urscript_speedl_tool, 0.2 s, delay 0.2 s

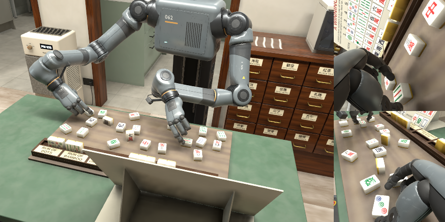R -305 631 993, 42 83 37, 54 10 -84, 33, tips 17 12 123, 27 80 125, 6 44 75, -13 40 66. L 93 625 828, 55 82 -18, 7 16 98, 26, tips 17 -17 123, 26 -75 125, 6 -44 75, -13 -40 67. Base. Camera 675, 3 53 85, 100 -5 0

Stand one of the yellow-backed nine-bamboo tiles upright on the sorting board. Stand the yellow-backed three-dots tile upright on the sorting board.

speedl(in_tool([-0.012, 0.005, 0.022, 0.00, 0.00, 0.00]), a=5) # right
rq_move(200) # right
set_thumb([0.000, 0.027, 0.000]) # right
set_index([-0.008, -0.037, 0.000]) # right
set_middle([0.000, 0.001, 0.005]) # right
set_ring([0.001, 0.000, 0.008]) # right
speedl(in_tool([0.015, 0.002, 0.014, 0.00, 0.00, 0.00]), a=5) # left
rq_move(226) # left
set_thumb([0.000, -0.008, -0.005]) # left
set_index([-0.003, 0.010, -0.009]) # left
set_middle([0.000, -0.002, -0.008]) # left
set_ring([0.001, 0.000, -0.006]) # left
set_base([0.000, 0.000, 0.00])
